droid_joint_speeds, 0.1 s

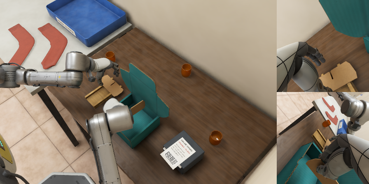R joints 18 33 -36 131 45 -76 -36, 498 -89 131, 37 1 -93, -1 100 0, 0, tips 17 41 134, 25 58 136, 7 56 135, -11 45 65. L joints 23 27 -45 109 4 -81 56, 604 139 73, 3 0 -100, -100 -1 -3, 69, tips 12 -8 134, 26 -93 136, 7 -94 136, -11 -44 71. Torso joints 813. Base. Camera 258 -559 1022, 34 47 -82, 74 -67 -7

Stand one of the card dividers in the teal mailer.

[0.00, 0.01, -0.01, -0.02, 0.04, 0.03, -0.05, 1.00, 0.000, 0.000, 0.000, 0.000, 0.000, 0.000, 0.000, 0.000, 0.000, 0.000, 0.000, 0.000, -0.01, -0.01, -0.01, -0.02, -0.01, 0.02, 0.00, 0.34, 0.000, 0.000, 0.000, 0.000, 0.000, 0.000, 0.000, 0.000, 0.000, 0.000, 0.000, 0.000, 0.000, 0.000, 0.000, 0.00]
